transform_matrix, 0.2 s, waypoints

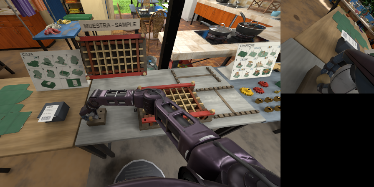R 427 251 61, 0 1 -100, 7 100 1, 17, tips 13 24 105, 20 52 105, 5 54 105, -8 34 56, -18 33 50. Base. Camera 128 -10 601, 64 -8 -76, -12 -99 0
matrix: -0.997 0.073 0.001 0.427 0.073 0.997 0.005 0.251 -0.001 0.005 -1.000 0.061; gripper: 0.017; thumb: 0.013 0.024 0.105; index: 0.020 0.052 0.105; middle: 0.005 0.054 0.105; ring: -0.008 0.034 0.056; little: -0.018 0.033 0.050
base: 0.000 0.000 0.000

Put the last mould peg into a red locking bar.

matrix: -0.997 0.073 0.002 0.427 0.073 0.997 -0.004 0.251 -0.003 -0.004 -1.000 0.067; gripper: 0.002; thumb: 0.014 0.030 0.103; index: 0.019 0.047 0.104; middle: 0.005 0.051 0.105; ring: -0.008 0.034 0.053; little: -0.018 0.033 0.048
